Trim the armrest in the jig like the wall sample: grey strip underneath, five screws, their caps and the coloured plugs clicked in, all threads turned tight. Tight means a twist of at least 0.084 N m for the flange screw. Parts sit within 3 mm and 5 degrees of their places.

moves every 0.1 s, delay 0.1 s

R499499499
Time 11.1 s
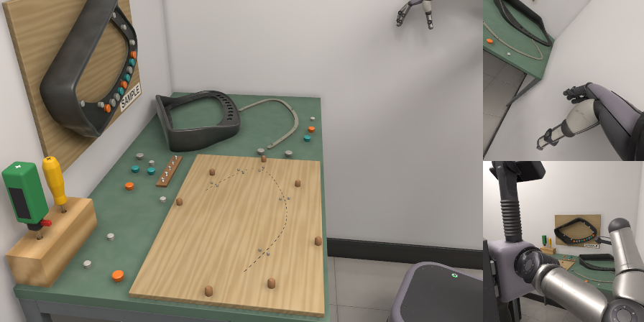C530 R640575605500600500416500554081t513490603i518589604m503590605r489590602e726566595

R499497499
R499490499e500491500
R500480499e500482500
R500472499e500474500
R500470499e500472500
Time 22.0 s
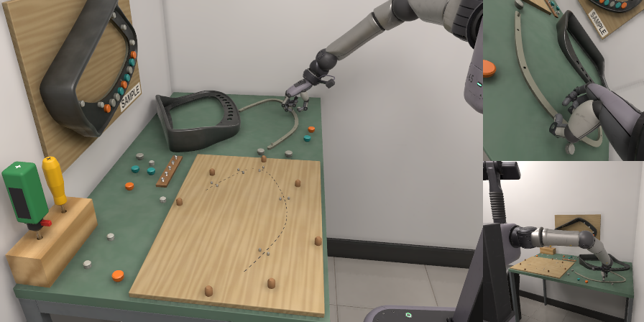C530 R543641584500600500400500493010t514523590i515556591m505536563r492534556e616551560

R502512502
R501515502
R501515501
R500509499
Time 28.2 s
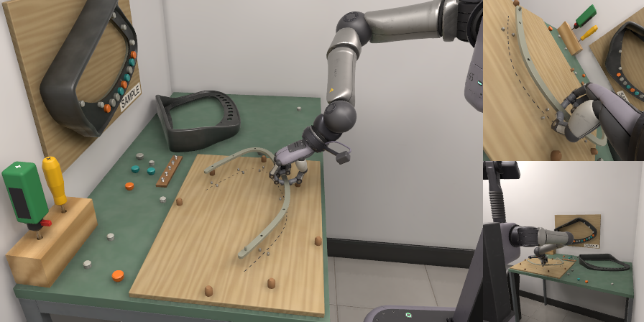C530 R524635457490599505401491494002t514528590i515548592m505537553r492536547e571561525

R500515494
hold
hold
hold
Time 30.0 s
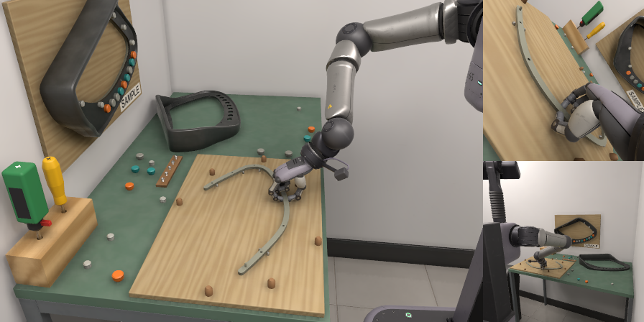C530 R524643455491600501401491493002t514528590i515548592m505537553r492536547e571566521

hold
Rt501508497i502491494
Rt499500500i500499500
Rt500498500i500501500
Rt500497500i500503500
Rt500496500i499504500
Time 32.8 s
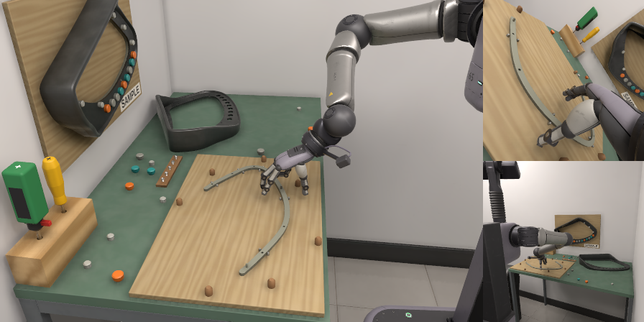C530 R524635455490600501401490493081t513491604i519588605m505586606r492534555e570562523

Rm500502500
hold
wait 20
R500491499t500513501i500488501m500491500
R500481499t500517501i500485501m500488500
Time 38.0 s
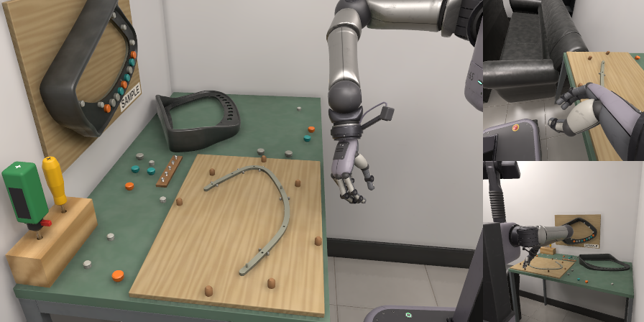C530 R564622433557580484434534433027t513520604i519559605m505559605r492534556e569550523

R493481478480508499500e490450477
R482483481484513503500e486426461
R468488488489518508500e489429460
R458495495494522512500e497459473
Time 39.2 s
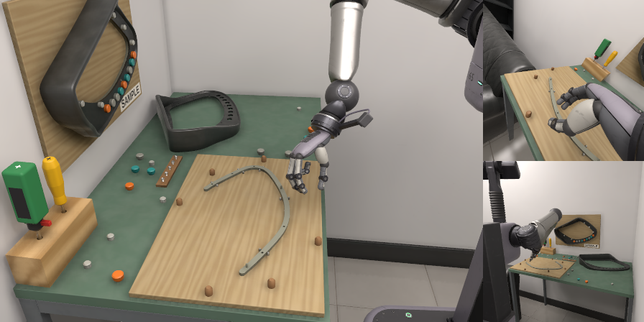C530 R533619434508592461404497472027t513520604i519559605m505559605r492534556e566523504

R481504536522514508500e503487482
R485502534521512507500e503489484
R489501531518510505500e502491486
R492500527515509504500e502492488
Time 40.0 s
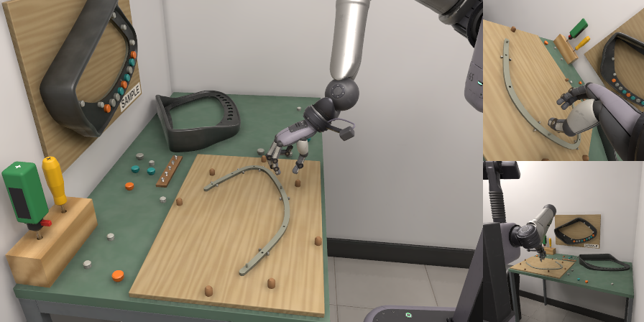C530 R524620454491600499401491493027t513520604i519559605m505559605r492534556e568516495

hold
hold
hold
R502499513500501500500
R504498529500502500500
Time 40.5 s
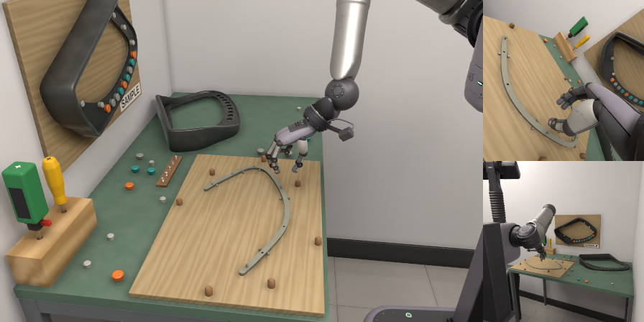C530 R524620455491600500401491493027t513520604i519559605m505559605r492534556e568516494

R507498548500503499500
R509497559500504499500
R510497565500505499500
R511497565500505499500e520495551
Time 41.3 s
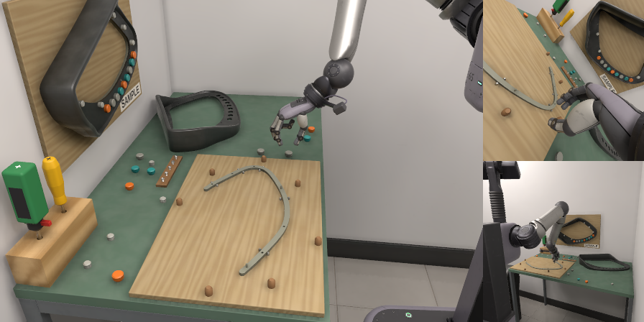C530 R528619488492600501400492502027t513520604i519559605m505559605r492534556e576513519

hold
hold
R500499499 B500499501
B502495507
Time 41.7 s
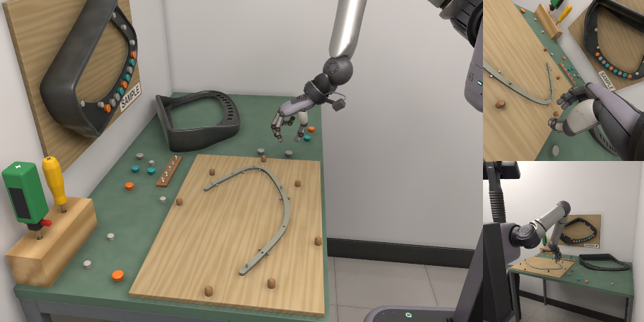C530 R529619491493600501400493502027t513520604i519559605m505559605r492534556e578512521

B507487518
B512477532
B517468545
B521460556
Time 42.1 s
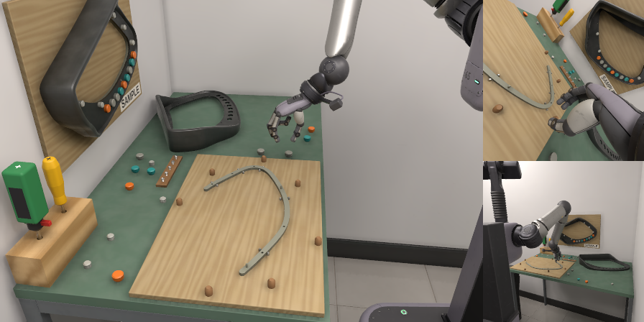C530 R525618490493600501400493497027t513520604i519559605m505559605r492534556e572512523

B525454565
B527450571
B529448575
B530448576
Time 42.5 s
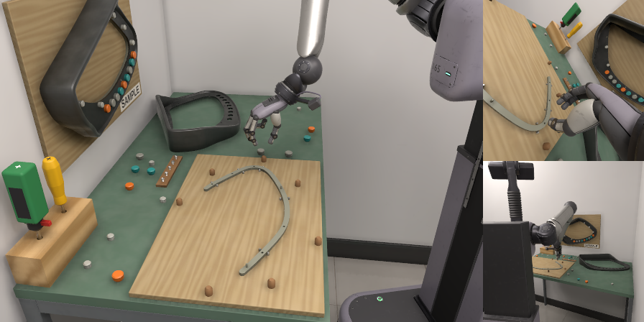C530 R510619486493600499403493479027t513520604i519559605m505559605r492534556e550512527

B530448575
B528451572
B525455565
B521461556
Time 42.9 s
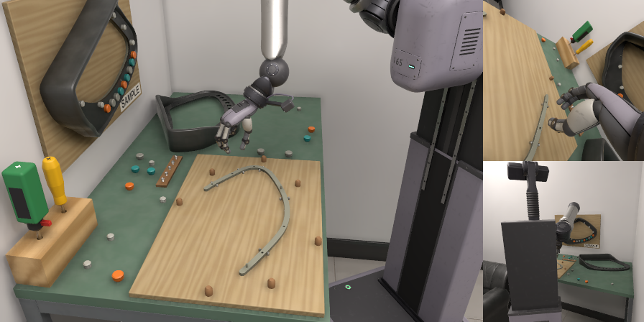C530 R493619477494600498410493458027t513520604i519559605m505559605r492534556e524512526

B517468546
B512477534
B507486520
hold
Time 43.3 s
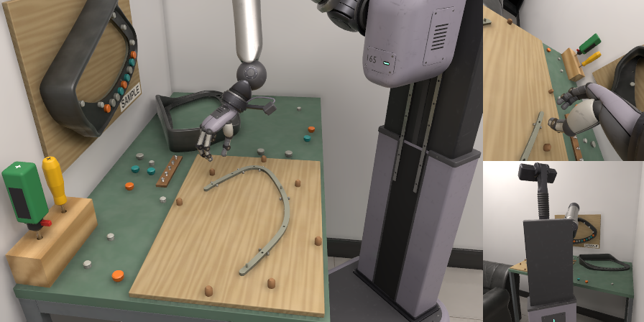C530 R483619469494600497416493446027t513520604i519559605m505559605r492534556e507512522

hold
hold
hold
R499500501
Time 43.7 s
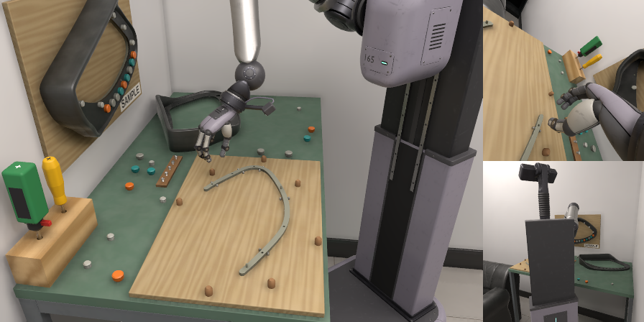C530 R483619468494600497417493444027t513520604i519559605m505559605r492534556e506512521

hold
hold
hold
R496500511500501500500
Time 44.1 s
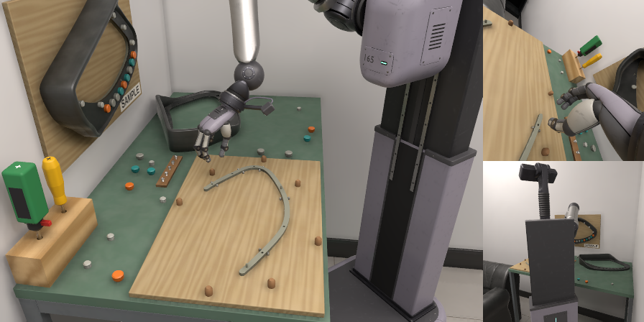C530 R483619469494600497417493444027t513520604i519559605m505559605r492534556e506512522

R489500523500502500500
R481501539500503499500
R476501549500504499500
R473501555501505499500
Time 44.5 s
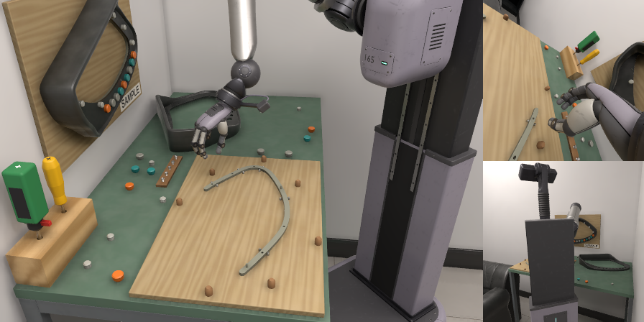C530 R480619475494600497416493446027t513520604i519559605m505559605r492534556e505512527

R473501557501505499500
R473501557501505499500
R472502558501505499500
R472502558501505499500
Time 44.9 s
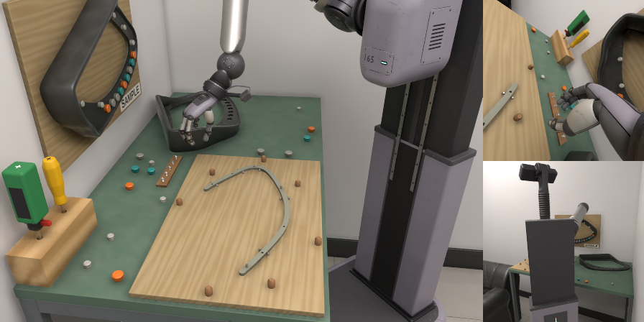C530 R470620494495600497413495451027t513520604i519559605m505559605r492534556e507513542

R472502558501505499500
R472501557501505499500
R472501558501505499500
R472501558500505499500
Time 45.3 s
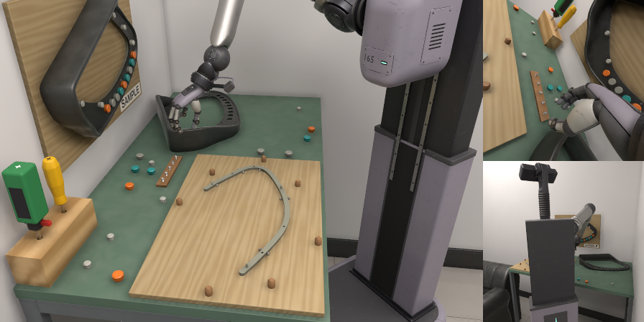C530 R460620513497600498410496456027t513520604i519559605m505559605r492534556e510515555

R472501558500505499500
R472502558501505499500
R472502557501505499500
R472502557501505499500
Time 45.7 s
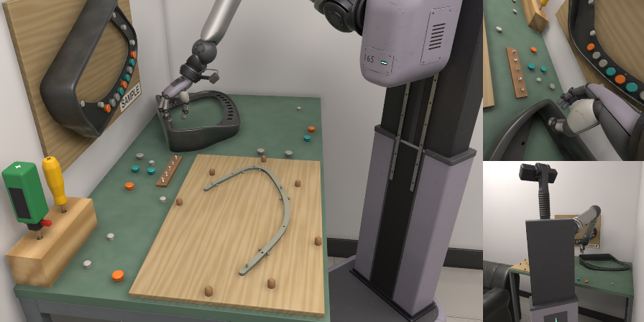C530 R450621533498600498408498461027t513520604i519559605m505559605r492534556e513519564

R472501557501505499500
R473501557501506499500
R474502554501505500500
R479504543501504500500
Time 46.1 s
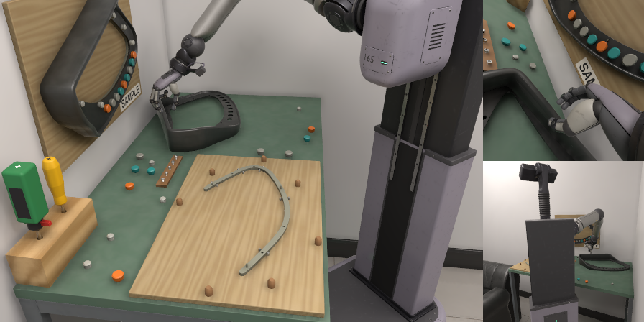C530 R440622552500600499406499466027t513520604i519559605m505559605r492534556e514526570

R485505532501503500500
R492504518
hold
R499500502
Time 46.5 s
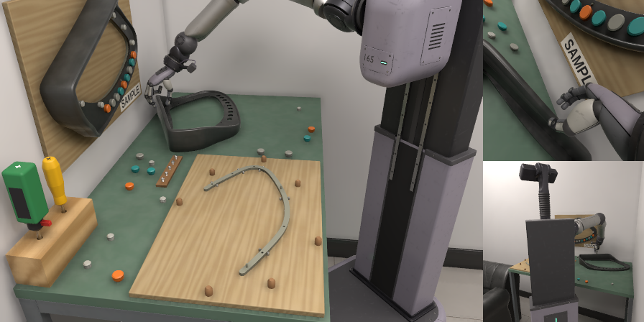C530 R434624565500600500405500470027t513520604i519559605m505559605r492534556e514533572

R500499500
hold
hold
R501506499
R501514499
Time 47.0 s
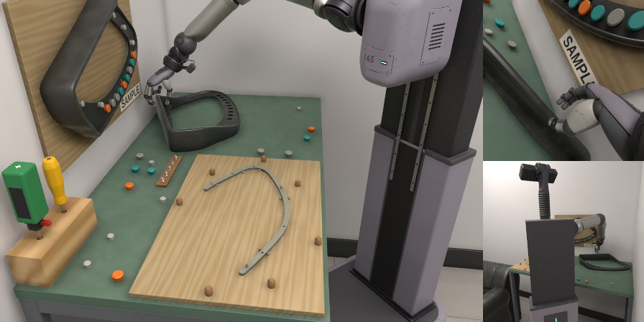C530 R434624566500600500405500470027t513520604i519559605m505559605r492534556e514534572

R501520499
R501522499
R501521500
R501519500
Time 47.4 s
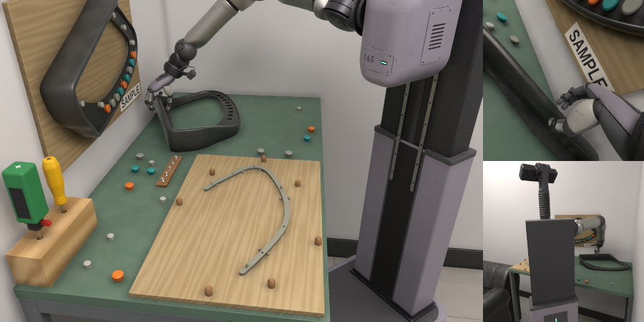C530 R434630566500600500405500470027t513520604i519559605m505559605r492534556e513539572

R501512500
hold
hold
hold
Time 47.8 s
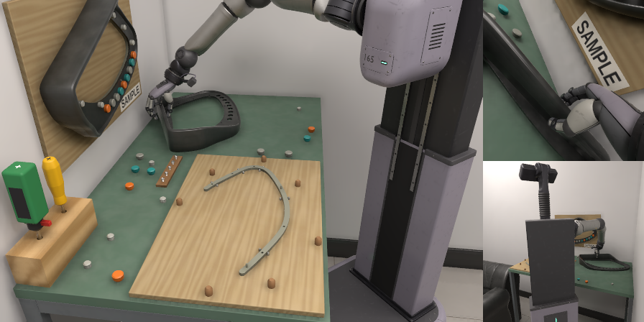C530 R434634566500600500405500470027t513520604i519559605m505559605r492534555e512543572

hold
Rt500508500i500492500m500492500r500500501
Rt500505500i500496500m500497500
Rt501514497i500493498m500494498r500500499
Rt502525490i499488495m500489495r500500498
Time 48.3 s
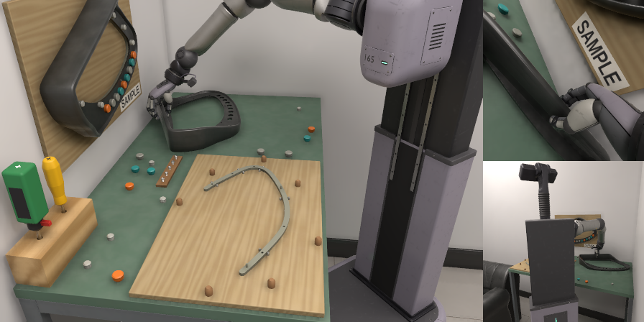C530 R434635566500600500405500470018t513525604i520554605m505555605r492534554e512543572

Rt504532484i498484494m499484493r500500498
R501500499m499487495r500500498
Rt504528486i498488496r500500498
Rt504528485i498488495m500491496
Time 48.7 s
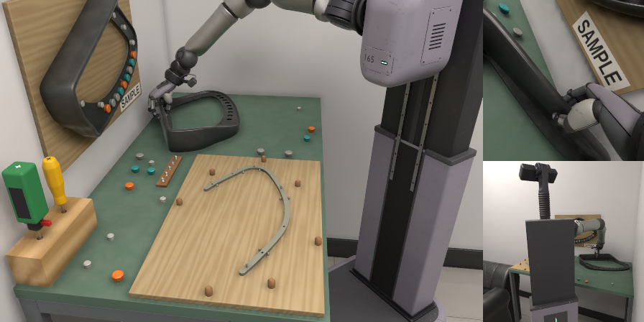C530 R434635566500600500405500470004t513531602i519548603m504548602r492534552e512543572

Ri498487495r500500498
Rm500490495r500500498
R501499498500500498500t503527485
R500497498501500495500r500501498
R499495498503500490500t503526486m500491496e485491478
R498492499505500486500e479490468
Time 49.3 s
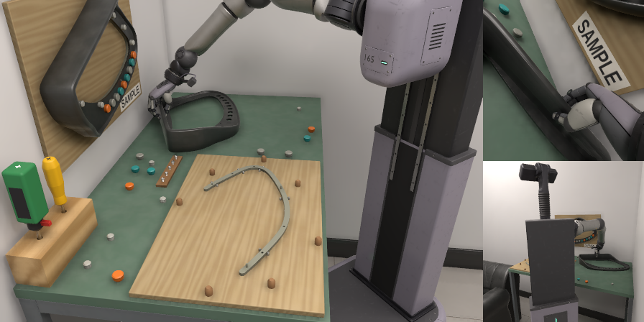C530 R434635566502600500405502470004t513532603i519548604m505548602r492535549e511543571

R498489498506500484500t503525487i498488494r500501499
R498487498505500484500t503525487
R499482498504500487500t503525487i499489495m499492496
R500476499
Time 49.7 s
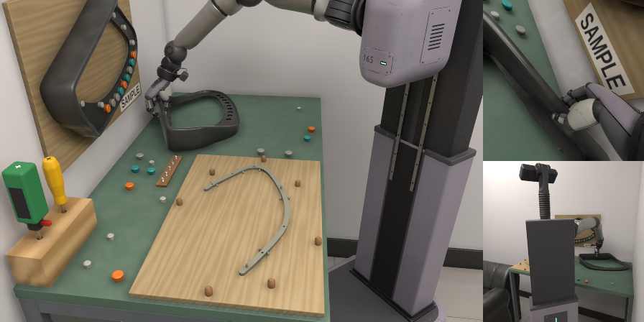C530 R433633566518598506406519470005t513530603i518548603m506548603r492536547e505540561

R501471499502500496500t503527485i499488495m499490495
R502468499
R502474499
Rt503528485i498487495
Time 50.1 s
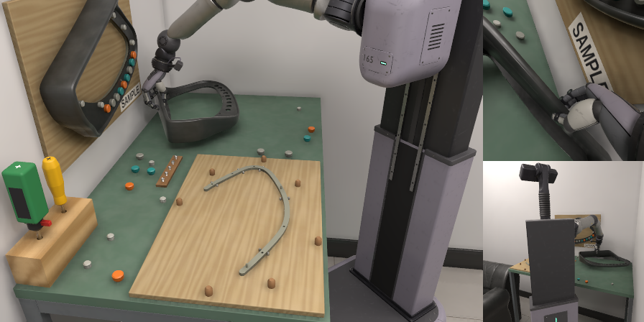C530 R433625566524597508408525471005t513531603i519548603m505549602r492536547e504535558

hold
hold
R502497499500500498500
hold
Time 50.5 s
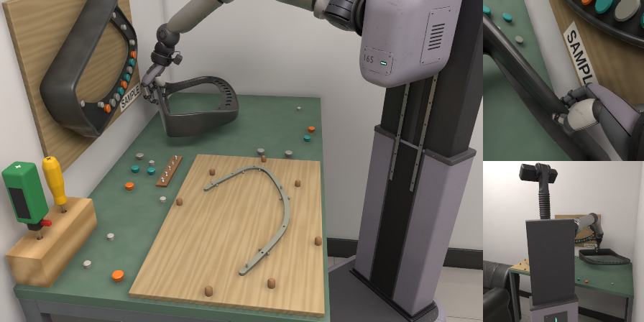C530 R433622566524597508408525471005t513531603i518548604m505549602r492536547e505533558

R502497499501500498500
R502497500501500498500
hold
hold
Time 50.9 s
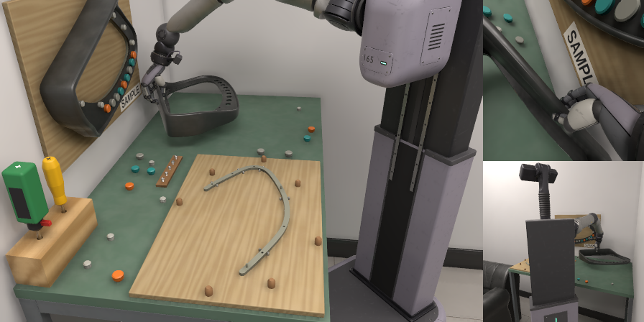C530 R433621565525597508408526471005t513531603i518548604m505549602r492536547e505533558

hold
Re503503506
Re505506512
Re506508515
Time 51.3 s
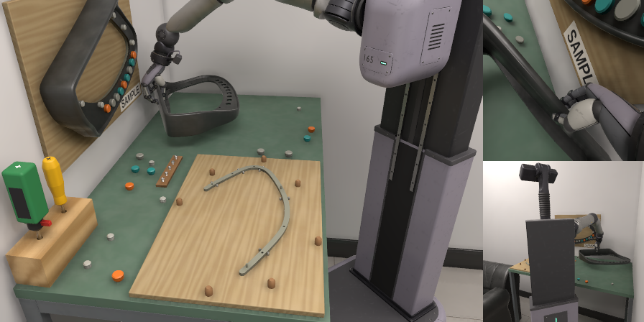C530 R433621566525596508408527471005t513531603i518548604m505549602r492536547e505533558

R501497499e508509515
Re507510514
Re508511514
R502497499e508512514
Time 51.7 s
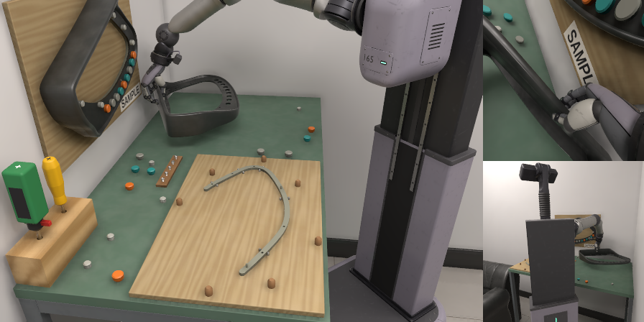C530 R433621565525596508408526471005t513531603i518548604m505549602r492536547e507536564

Re508514514
R504497494
R507497482
R511497466500500499500
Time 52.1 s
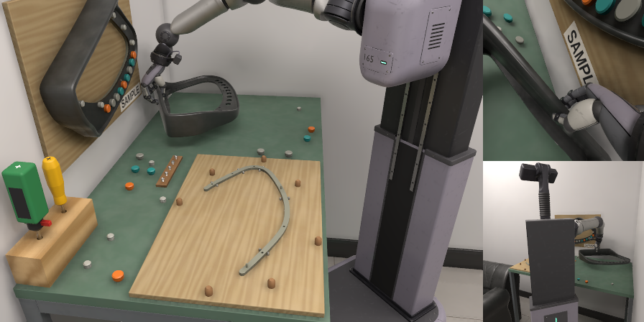C530 R433621565525596508408526471005t513531603i518548604m505549602r492536547e510540569

R515496451
R518496441
R520496437500500499500
R521497436
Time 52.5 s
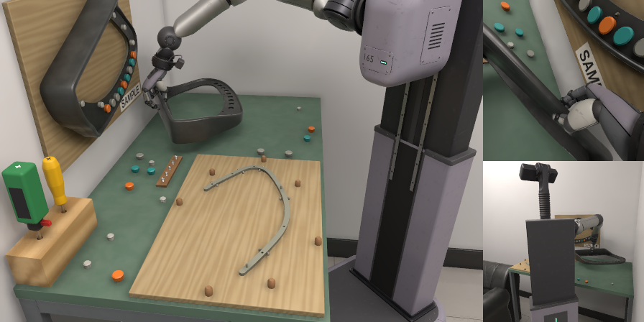C530 R437621551525597508408526471005t512531603i518548604m505549602r492536547e510534567

R521497436499500500500
R521497435
R521497435
R520497435
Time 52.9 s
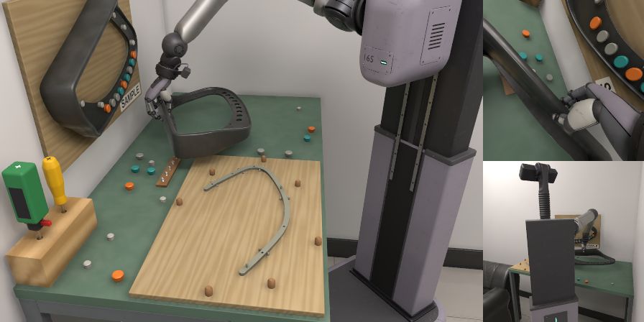C530 R444621530524597507408525470005t513531603i518548604m505549602r492536547e507524556

R520497435499501499500
R520497435
R521497435
R521497435500500500500
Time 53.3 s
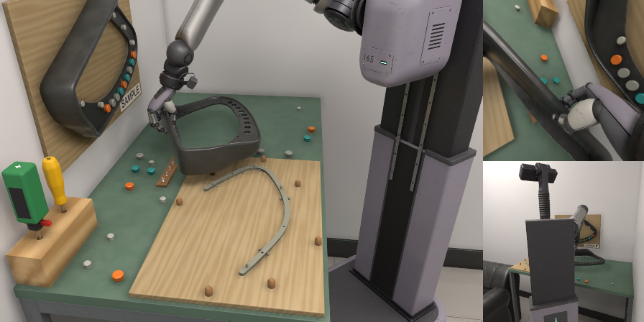C530 R450621508523597506407524471005t512531603i518548604m505549602r492536547e504516536

R521497435
R520497436
R520497436499500499500
R520497436499500499500
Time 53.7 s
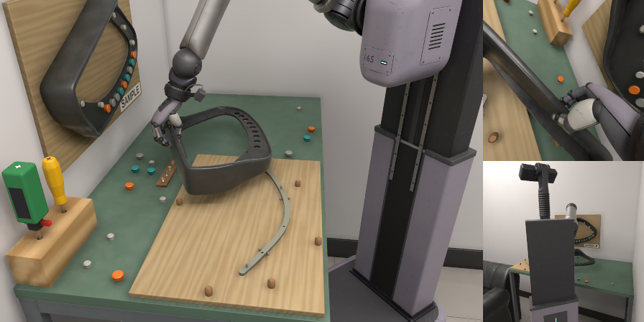C530 R456621486522597505407523471005t512531603i518548604m505549602r492536547e507513515

R521497436499500500500e515505456
R521497435e516507458
R521498435e516509462
R520497436499500500500e515511466
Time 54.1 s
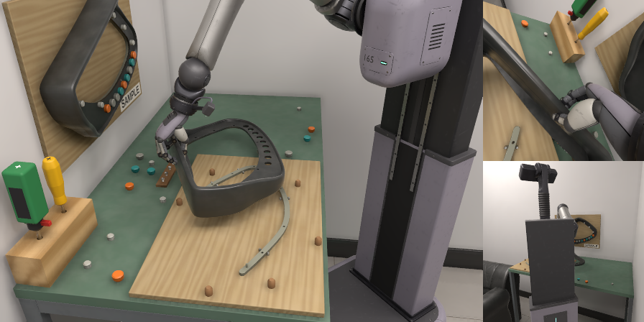C530 R463621465522598504407522470005t512531603i518548604m505549602r492536547e512514498

R520497436e513514470
R520497438e511516474
R519498441e510518476
R517499448e508519480
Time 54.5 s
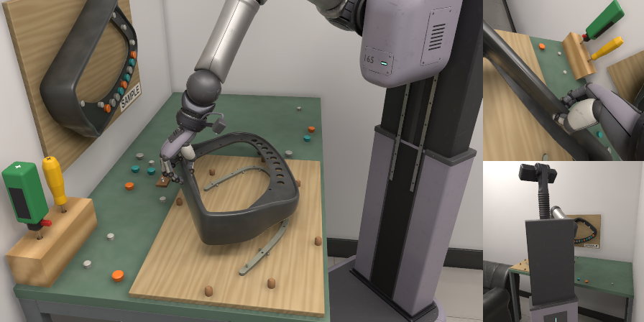C530 R469620443521598503407521470005t512531603i518548604m505549602r492536547e518518487

R514502460499500499500e506518483
R509502474e503514490
R505501487e500508496
Re498504500
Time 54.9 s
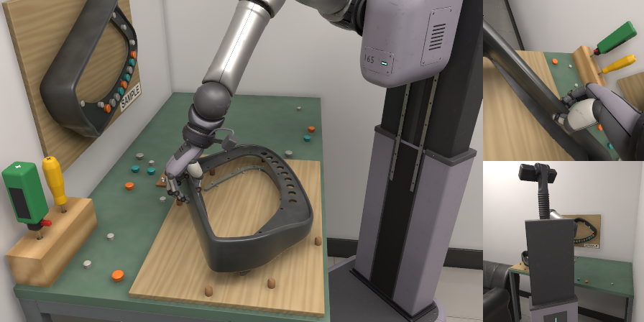C530 R474621428521598503407520470005t513531603i518548604m505549602r492536547e521524480

Re497501502
Re497500503
Re497500503
Re497501502
